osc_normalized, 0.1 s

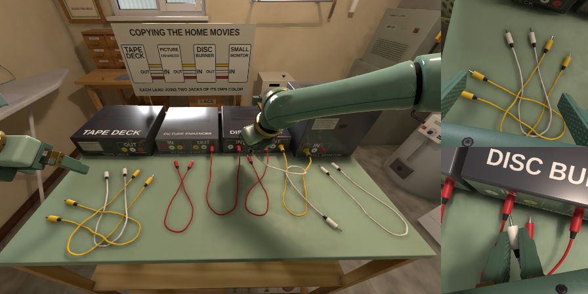R 596 -95 85, 39 19 -90, 47 -88 1, 12. L 426 366 171, 43 -1 -90, -1 -100 1, 110. Base. Head 0 41. Camera 179 0 453, 75 0 -66, 0 -100 0

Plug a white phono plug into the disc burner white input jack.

[0.008, 0.077, -0.010, 0.003, 0.004, -0.163, 1.00, 0.000, 0.000, 0.000, 0.000, 0.000, 0.000, -1.00, 0.000, 0.000, 0.000, 0.000, 0.000]
